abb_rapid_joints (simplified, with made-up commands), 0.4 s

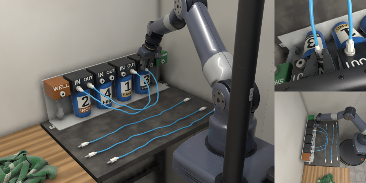R joints 17 57 56 9 47 -22, 707 -174 974, 38 0 -92, 0 100 0, 14. Torso joints 554. Base. Camera -456 759 1557, 72 -54 -43, -62 -79 -4
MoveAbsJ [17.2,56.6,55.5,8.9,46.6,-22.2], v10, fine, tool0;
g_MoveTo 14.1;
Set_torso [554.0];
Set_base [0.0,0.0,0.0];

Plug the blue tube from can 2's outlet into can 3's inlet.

MoveAbsJ [17.1,56.6,55.5,8.7,46.3,-21.4], v10, fine, tool0;
g_MoveTo 29.2;
Set_base [-0.1,0.0,0.0];
